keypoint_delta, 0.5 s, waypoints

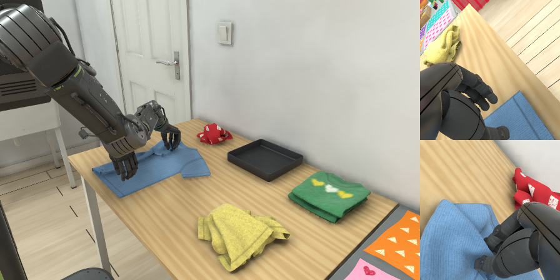R -166 528 1091, 0 100 0, 63 0 78, 0, tips 12 29 106, 18 41 105, 3 41 107, -10 39 102, -24 40 91. L -285 494 815, 0 100 0, -67 0 75, 30, tips 13 -18 104, 18 -61 105, 3 -61 105, -10 -61 102, -23 -63 92. Base. Camera 1311, 0 42 91, 100 1 0

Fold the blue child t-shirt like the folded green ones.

R498481508496500497502500504t503529487i498485493m501491494r500500500l500500500 L500500500497500503503500497t500500500i500500500m500500500r500500500l500500500 B500500500
